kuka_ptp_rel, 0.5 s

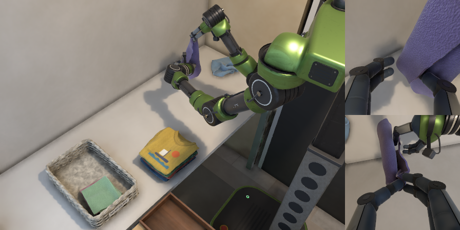R joints -13 28 113 -47 -111 -86, 653 -178 1167, 60 4 -80, 8 99 11, 0, tips 0 -7 141, 12 8 144, -12 7 143. L joints -19 32 57 70 -72 21, 705 -161 988, 61 -67 -42, -74 -67 0, 31, tips 0 25 146, 12 -24 147, -12 -24 146. Torso joints 687. Base. Camera -140 978 2050, 44 -54 -72, -77 -64 1

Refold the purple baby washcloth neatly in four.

L: PTP_REL {A1 0.01, A2 0.35, A3 -0.58, A4 0.03, A5 0.35, A6 -0.03}
L: GRIP(31.5)
